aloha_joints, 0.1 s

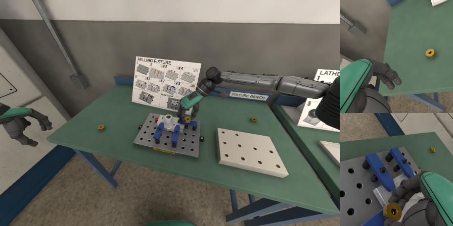R joints 103 35 -108 75 136 -67 -78, 524 -102 90, -1 -2 -100, -24 97 -2, 23, tips 15 27 124, 24 65 125, 6 66 125, -10 40 60, -21 40 54. L joints 135 115 -114 132 69 -77 30, 377 420 171, 0 0 -100, -98 -18 0, 50, tips 15 -15 125, 23 -79 126, 6 -79 125, -10 -40 66, -21 -39 60. Torso joints 269. Base. Head -2 35. Camera 130 -3 471, 75 -2 -66, -3 -100 0
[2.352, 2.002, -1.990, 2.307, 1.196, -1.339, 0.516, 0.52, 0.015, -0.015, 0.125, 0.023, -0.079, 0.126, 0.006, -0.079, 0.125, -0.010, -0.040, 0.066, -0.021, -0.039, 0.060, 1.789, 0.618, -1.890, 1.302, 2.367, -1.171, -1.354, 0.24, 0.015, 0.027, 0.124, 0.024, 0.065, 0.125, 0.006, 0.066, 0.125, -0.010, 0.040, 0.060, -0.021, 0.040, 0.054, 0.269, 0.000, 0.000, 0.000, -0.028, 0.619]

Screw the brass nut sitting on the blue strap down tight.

[2.352, 1.999, -1.992, 2.305, 1.195, -1.338, 0.517, 0.52, 0.015, -0.014, 0.125, 0.023, -0.079, 0.126, 0.006, -0.080, 0.126, -0.010, -0.040, 0.066, -0.021, -0.039, 0.060, 1.901, 0.748, -2.018, 1.558, 2.252, -0.815, -0.878, 0.09, 0.018, 0.054, 0.114, 0.021, 0.051, 0.121, 0.005, 0.052, 0.120, -0.010, 0.041, 0.057, -0.021, 0.040, 0.052, 0.269, 0.000, 0.000, 0.000, -0.028, 0.619]
